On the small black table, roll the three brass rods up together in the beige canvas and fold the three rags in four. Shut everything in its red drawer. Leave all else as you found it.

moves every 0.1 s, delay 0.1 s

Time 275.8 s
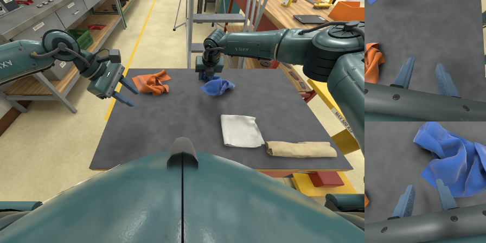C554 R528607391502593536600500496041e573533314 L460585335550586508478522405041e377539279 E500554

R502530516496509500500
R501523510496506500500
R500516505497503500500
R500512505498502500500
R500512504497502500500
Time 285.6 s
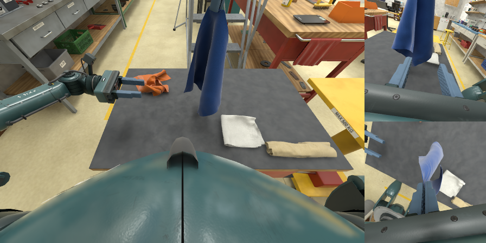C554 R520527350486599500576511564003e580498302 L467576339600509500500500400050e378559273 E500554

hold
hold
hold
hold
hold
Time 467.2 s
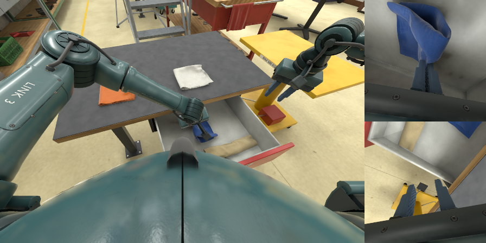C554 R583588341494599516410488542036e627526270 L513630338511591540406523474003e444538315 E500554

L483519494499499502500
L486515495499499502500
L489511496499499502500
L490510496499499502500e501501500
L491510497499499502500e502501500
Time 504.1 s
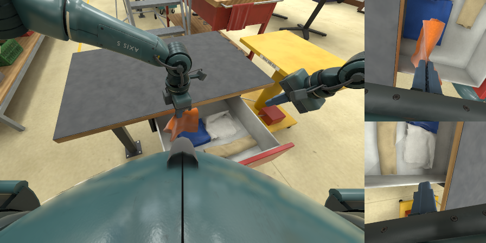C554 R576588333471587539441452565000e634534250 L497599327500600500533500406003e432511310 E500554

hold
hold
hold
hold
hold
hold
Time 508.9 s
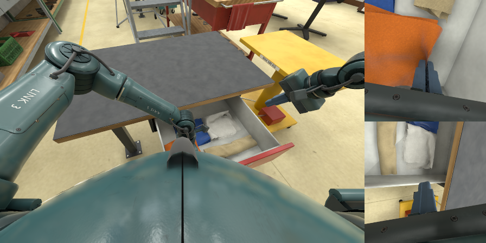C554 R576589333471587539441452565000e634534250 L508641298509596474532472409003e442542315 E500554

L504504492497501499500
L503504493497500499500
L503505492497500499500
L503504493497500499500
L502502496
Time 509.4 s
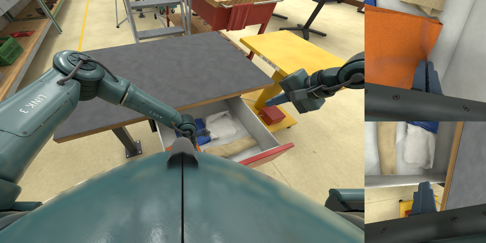C554 R576589333471587539441452565000e634534250 L510644293511594468531466411003e443547314 E500554

hold
hold
L500500500500500500519
hold
hold
hold
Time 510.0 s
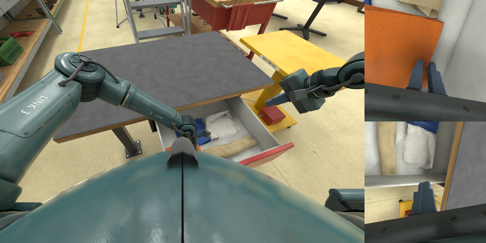C554 R576589333471587539441452565000e634534250 L510644293511594468531466411020e443547314 E500554

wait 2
L500500499
L500500498498500499500
L501499496496500498500
L501499496496500499500
L501498496496500499500
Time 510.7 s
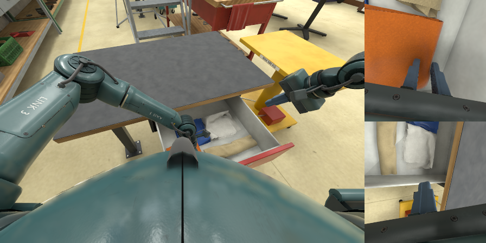C554 R576589333471587539441452565000e634534250 L510643292512593465530463412022e442549314 E500554

L502498496496500498500
L502498496496500498500
L501492497
L500484499499500500500
L500481501
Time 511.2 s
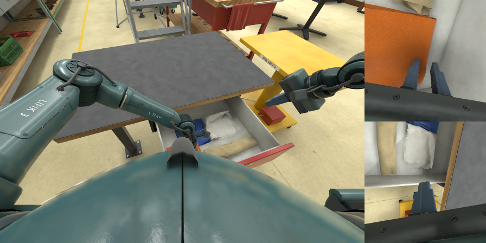C554 R576589333471587539441452565000e634534250 L511640290515590459529457415022e440549314 E500554

L499480501500500500500
L497473506505498498500
L494466511510497497500
L493462513512497496500e484457499
Re501498500 L493463513512497496500e485458496
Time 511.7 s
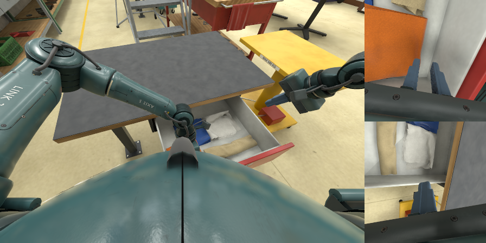C554 R576588333471587539441452565000e634535250 L509625293518593469531464412022e433533314 E500554

L491463513513498496500
L488462513514498495500
L487464513514498495500
L488465513514498495500
L493479507509499497500
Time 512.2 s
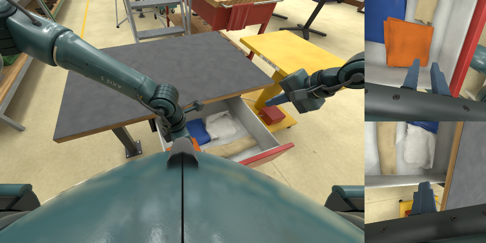C554 R576588333471587539441451565000e634534250 L503605301528596494532485407022e422513309 E500554

L498493502
hold
hold
R499506484501499505500 L490495503501501501511
R499512467503498511500 L481489506503502502522
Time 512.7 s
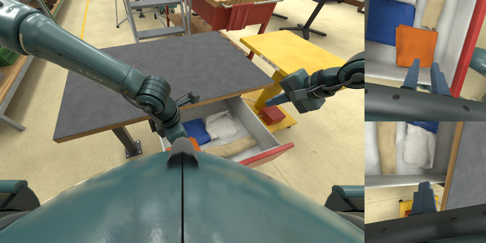C554 R575589332470587539441451564000e635535247 L501602302529596500533490406022e419511307 E500554

R499513460504497513500 L477486507504503502500e479486487
R498513461504497512500 L477486507504503502524
R498514462503497512500 L477486508503503502500
R499514462503497513500 L478487507503503502517
R499514462503497513500e487509452 L478487507504503502500
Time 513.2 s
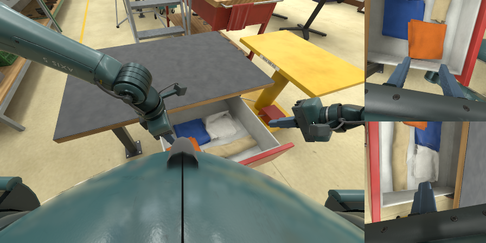C554 R575596311449575542452434558000e633540219 L489594306526596505528497404060e407506299 E500554

R499514463503497512500 L478487507504503503513
R499515467503497510500 L478486508504502502500
R500519472502497509500 L477486508503502502513
R500520474502497508500 L477487507503503502500
R500521476501497507500 L478487507504503502513
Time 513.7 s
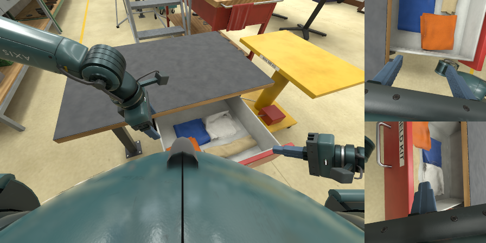C554 R574604295434562543463424553000e626544202 L478588310523597510523505403086e398504292 E500554

R499525485 L478486507504503503500
R498530495e501513505 L478486507503502503513e484497481
R498531500500499500500e509505517 L478487508503502502500e484499480
R499524500e514492523 L479488507504503502500
R500511500499500499500 L487492504
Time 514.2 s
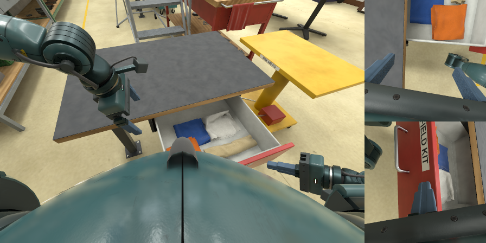C554 R573619288428556542467420551000e626548204 L465579314520597516517513402110e386504279 E500554

R500503500
hold
hold
R499500504500500496500
R497500507500500493500
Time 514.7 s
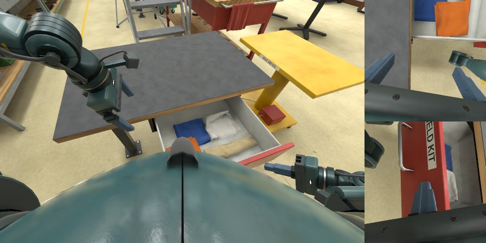C554 R573621288429557541467421551000e627547205 L463578314520596518516515402110e385504278 E500554

R497500509500500492500
R497500509500500492500
R498500508500500492500
R495499511501500493500
R492499519503501495500
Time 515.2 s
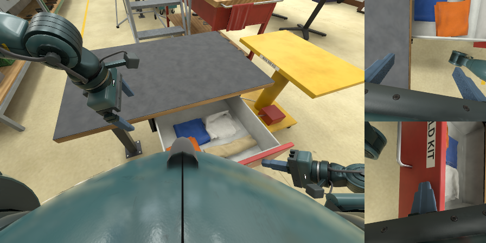C554 R572621291438567541455427552000e631540214 L463578315519596518516515402110e385504278 E500554

R490500525504501497500e510493536
R490501526504501499500
R490501526504502499500
R490501526504502499500
R490502526503501499500
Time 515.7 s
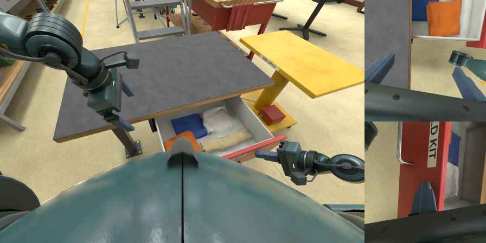C554 R569621301443569545452428550000e634537228 L463578315519596518516515402110e385504278 E500554

R490502525503501499500
R490502524503501499500
R490503523503501499500
R490503524503501499500
R490503524503501499500
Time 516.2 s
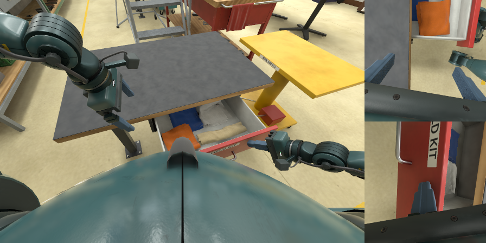C554 R565621312446567551452426547000e635539240 L463578315519596518516515402110e385504278 E500554

R490504525502501499500
R489504525502501499500
R489504525503501499500
R489505525503501500500
R490505524503501501500e495518515
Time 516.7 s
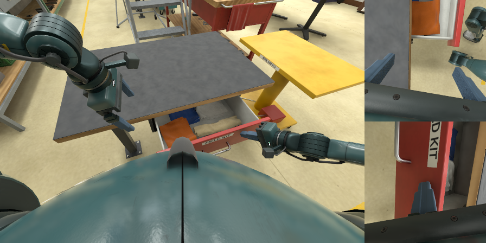C554 R561621323449565556452424544000e634543250 L463578315519596518516515402110e385504278 E500554

R490506524503501501500e494520514
R490506523503501501500e494519513
R490506523503501501500e493520513
R490507524503502501500e493521512
R490507524503501501500e492521512
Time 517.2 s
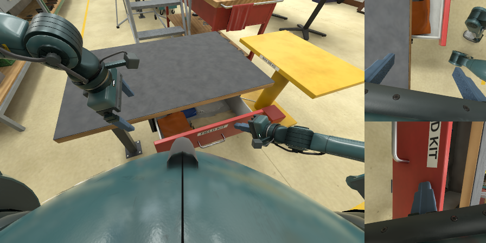C554 R557622333449560562455420540000e632551255 L463578315519596518516515402110e385504278 E500554

R491507523503501501500e491521511
R491508523502501501500e490522511
R491508523502502501500
R491508523502502501500
R491509523503501501500
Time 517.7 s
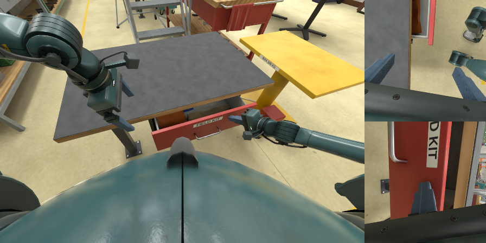C554 R553622345449553568459416534000e627563259 L463578315519596518516515402110e385504278 E500554

R491508524503501501500e487523510
R492509523502502500500e486522509
R493508520e488516511
R494507517e491508513
R494507515e492505514
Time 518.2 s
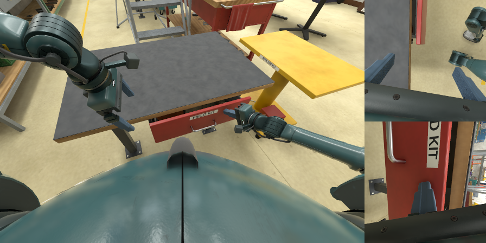C554 R550623354449547572461413530000e623570261 L463578315519596518516515402110e385504279 E500554

R495507515e492504514
R495507515
R495507515
R496507512
hold
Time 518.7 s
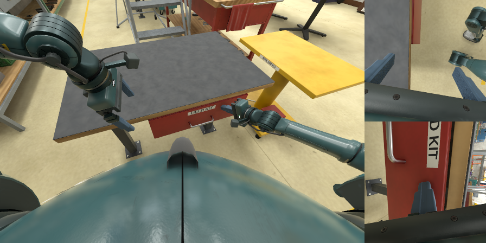C554 R548623360449548572461413530000e620572266 L463578315519596518516515402110e385504279 E500554

hold
R498507506
R497507508499500500500e494505506
R497507509e494505506
R497507508498500499500e494504507
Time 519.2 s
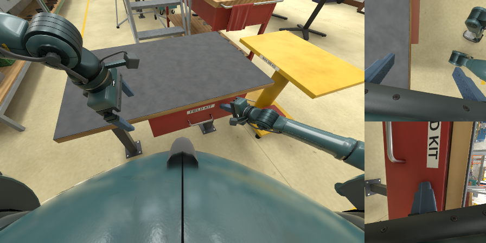C554 R547623362449547572461413530000e619572267 L463578315519596518516515402110e385504278 E500554

R497507509
R497507509
R497507509
R497507508
R497507508
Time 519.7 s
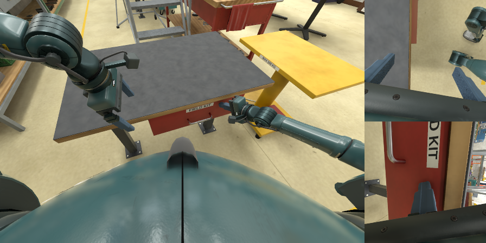C554 R546623364449547572461413530000e618573269 L463578315519596518516515402110e385504279 E500554

hold
hold
R502506498
R506505488
R510500479
R513496475e512496476
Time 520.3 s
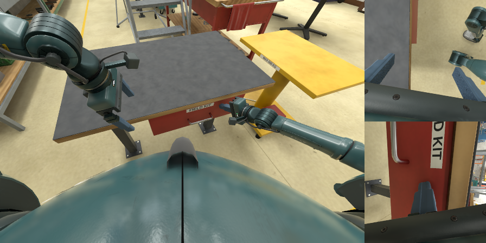C554 R548624360449548571461413531000e620573264 L463578314520597517516514402110e385504278 E500554

R512497475e510498474
R511497477500500500522e509497476
R512494478498500499500e512487482
R512490480496500498540e513480488
R512488482495499498537e513475491
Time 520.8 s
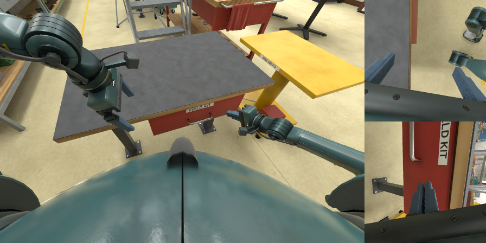C554 R554622349450550571460414532007e625570254 L463578314520596518516514402110e385504278 E500554

R512488481495499498540e513472492
R513488481495499497540e512471492
R512488482495499497540
R512488482495499498540
R512488481495500498540
